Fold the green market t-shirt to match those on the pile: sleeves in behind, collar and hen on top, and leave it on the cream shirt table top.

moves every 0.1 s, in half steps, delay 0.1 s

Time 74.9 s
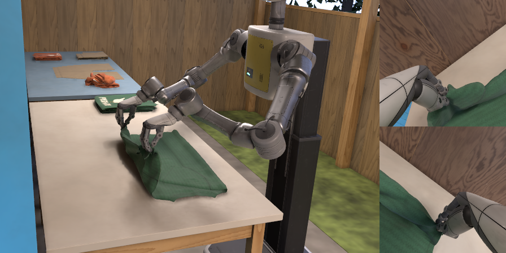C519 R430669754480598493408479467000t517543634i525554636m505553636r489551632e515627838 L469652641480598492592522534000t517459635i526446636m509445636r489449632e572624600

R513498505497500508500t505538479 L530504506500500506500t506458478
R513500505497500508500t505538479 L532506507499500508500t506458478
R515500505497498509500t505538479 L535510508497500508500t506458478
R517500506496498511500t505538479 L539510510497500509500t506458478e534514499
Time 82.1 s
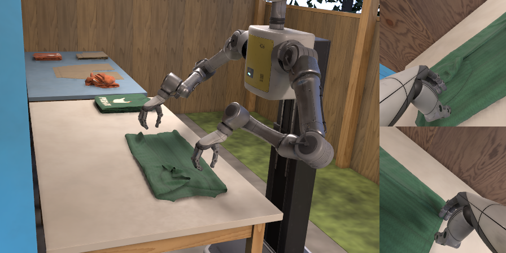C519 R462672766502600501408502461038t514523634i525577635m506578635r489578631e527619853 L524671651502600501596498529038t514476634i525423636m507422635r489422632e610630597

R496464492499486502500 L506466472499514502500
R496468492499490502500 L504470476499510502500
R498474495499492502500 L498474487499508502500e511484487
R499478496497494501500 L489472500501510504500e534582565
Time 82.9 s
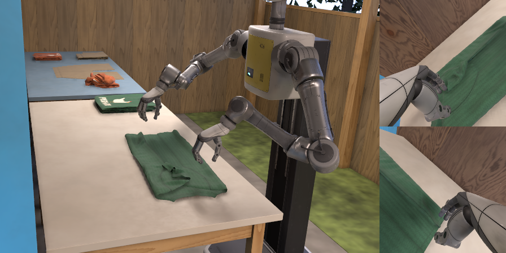C519 R461662764499600500413499450038t514523634i525577635m506578635r489578631e522610856 L524662643500600501599500517038t514476634i525423636m507422635r489422632e623640608

hold
hold
R503498497m500501500 Li500501500r500501500e499508508
R504494478500496500500r500498500 L504496499500504500500t500499500i500502500r500502500e503526533
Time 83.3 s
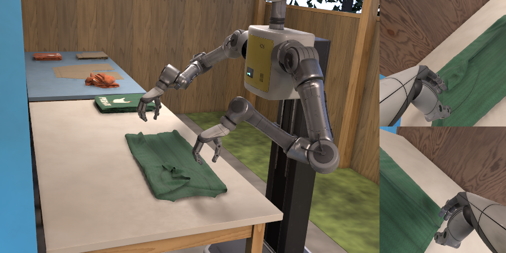C519 R460662763500600500413500450038t514523634i525577635m506578635r489578631e522611856 L524662643500600500599500517038t514476634i525423636m507422635r489422632e624641609

R503492455500494500500t500508499i499495499m500498500 L506496496500508500500t501493499i499505499m500502499e508544560
R501490443500492500500t500501500i500499500m500499500r500499500 L505496491500508500500t500499500i500501500m500502500e507546570
R502490441500492500500t500502500i500499500r500499500 L505498491500508500500t500497500i500502500e503542569
R504490440500492500500t501512498i500493499m500497500 L505496491499510502500t500490498i500505499m500503499e499536563
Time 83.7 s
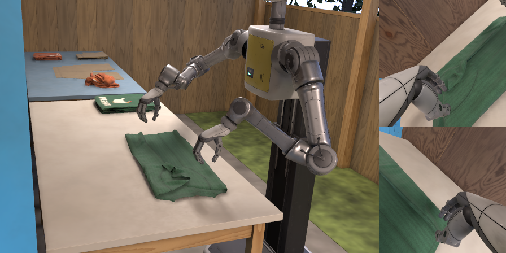C519 R460661754500600500416500446033t515527634i525575635m506577635r489577631e518614851 L525661642500600500599500512032t515473634i525426635m507424635r489424632e625649620

R507490437500490500500t500499500i500500501m500500501 L505496491499510502500t500501500i500499500m500501500e496532560
R506488434500490500500t499496501i500502501m500499501 L505496491498510499500e492526552
R504488434500490500500 L507498492498510499500e491520543
R505490432500490500500 L508498490500510500500e494514530
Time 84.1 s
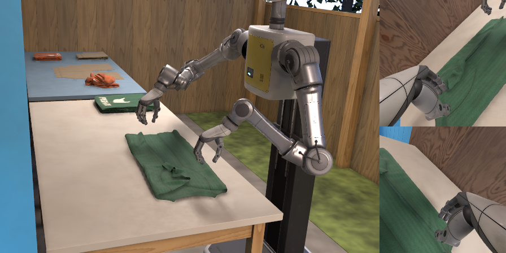C519 R461659740500600500420500440032t515527634i525575636m506576636r489576631e510618841 L526661640500600500600500504031t515473634i525426635m507425635r489424632e625655632

R508490431500490500500 L508498490500512500500e496508518
R510490425500488500500 L506496489500512500500e497500501
R509492420500488500500 L506496489500512500500e501496490
R510492419500488500500 L506498489500512500500
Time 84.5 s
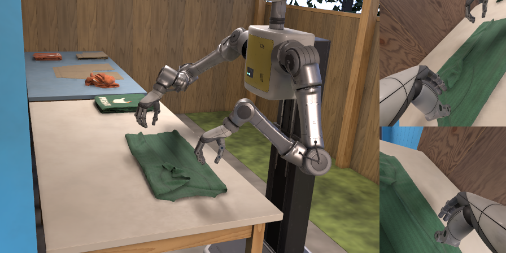C519 R462657727500600501424500435033t514526634i525575636m506575636r489576631e502622828 L527661638500600500600500497033t515474634i525425635m507425635r489424632e625657637

R512492417500488500500 L508498490500514500500
R513492415497486501500 L508498490500514500500
R516494412497486501500e471504426 L508498490500514500500
R517496410500486500500 L508498490500516500500
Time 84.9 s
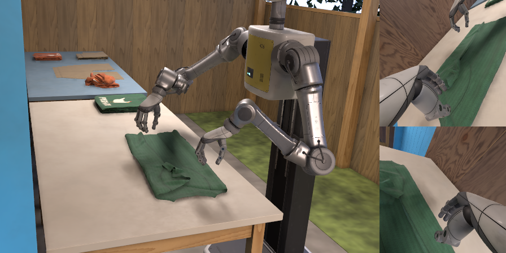C519 R464656706500600500432500427033t514526634i525575636m506575636r489576631e495625813 L528661635500600500599500485033t515474634i525425635m507425635r489424632e626655632

R517498409500486500500 L508500490500518500500
R521498405497484501500 L508500488499520502500
R524498402497484501500 L510500491499522502500
R525500400497484501500 L510498491500522500500
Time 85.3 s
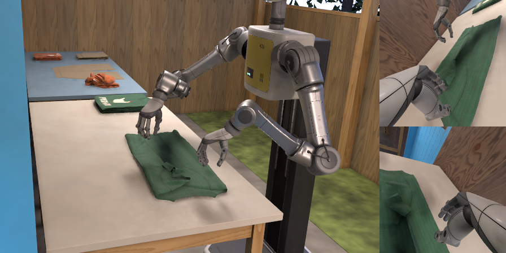C519 R468656689500600501439501421033t514526634i525575636m506575636r489576631e490625795 L529661633500600500596500474033t515474634i525425635m507425635r489424632e629652627

R525500399497484501500 L510500491502522501500
R525500399498484499500 L508502490502522501500
R526500401498484499500 L508502490500522500500
R525502405497484501500e502484416 L509502493500522500500
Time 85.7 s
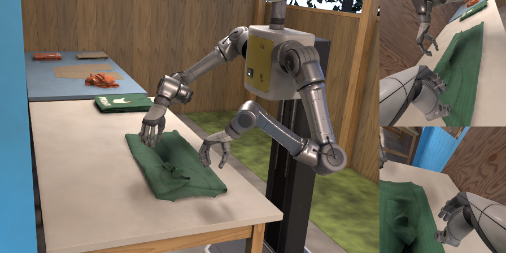C519 R473657664500600501450501413033t514526634i525575636m506575636r489576631e489624775 L531661630499600501590501456033t515474634i525425635m507425635r489424632e631648620

R526504409497486501500e505482419 L508502494499522502500
R524502413497486501500 L508502494501522503500
R523504417497484501500 L508504494502522501500e496488482
R521504423497486501500 L506504494500522500500
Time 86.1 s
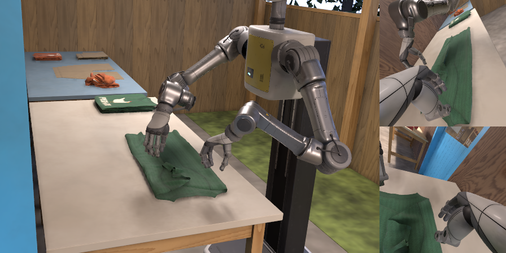C519 R479658644500600500461500408033t514526634i525575636m506575636r489576631e490621757 L532662629498600501581502442033t515474634i525425635m507425635r489424632e633643615

R519504428496486501500 L506504496500520500500
R519508435496488501500 L508506496500520500500
R518514438497490501500 L508508496500520500500
R517520440497490501500 L508512496500520500500
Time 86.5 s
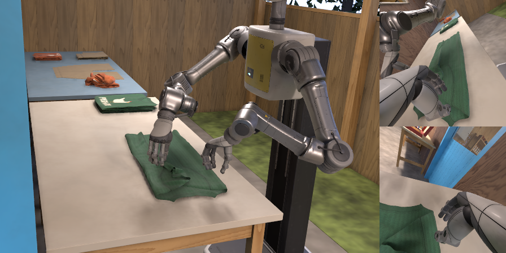C519 R483660628500600499470499405033t514526634i525575636m506575636r489576631e493617742 L534664627499600501571502430033t515474634i525425635m507425635r489424632e632641611

R516524444498490499500 L505514498500520500500
R515528452498492499500e520478450 L505516498500518500500
R514528460497492501500e511470457 L505516498500516500500
R508526471497492501500e506470464 L504518499500516500500
